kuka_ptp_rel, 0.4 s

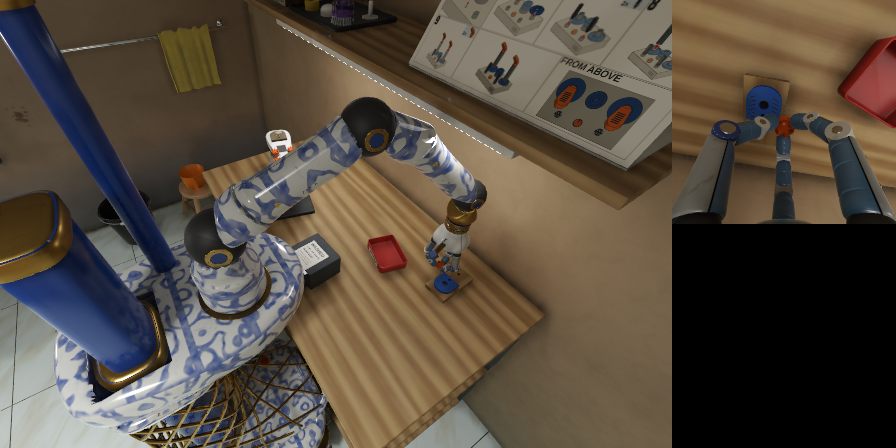R joints 14 52 -4 82 3 47 -92, 581 -153 84, -1 -1 -100, 29 96 -1, 17, tips 0 -16 146, 14 9 146, -15 8 146. Torso joints 592. Base. Camera 30 -457 807, 38 58 -72, 85 -53 1

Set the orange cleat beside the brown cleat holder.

PTP_REL {A1 1.01, A2 10.63, A3 -1.60, A4 -20.23, A5 1.73, A6 9.41, A7 6.95}
GRIP(2.7)
